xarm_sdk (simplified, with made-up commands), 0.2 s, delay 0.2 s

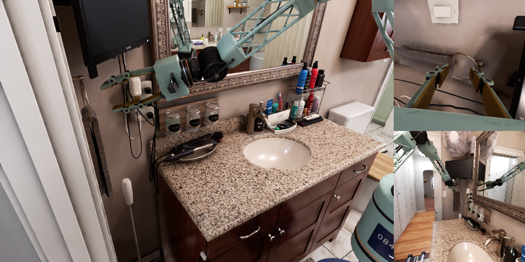R 895 -662 436, 86 -42 -31, 28 -13 95, 70. Base. Camera 1032 101 716, -45 -75 -49, -86 51 2
arm.set_servo_cartesian([895.4, -662.2, 436.3, 107.8, 0.3, 64.0])
arm.set_gripper_position(339)
base.move(0.0, 0.0, 0.0)

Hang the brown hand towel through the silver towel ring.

arm.set_servo_cartesian([812.7, -606.9, 429.8, 106.2, 0.0, 64.1])
base.move(-0.2, 0.0, 0.0)
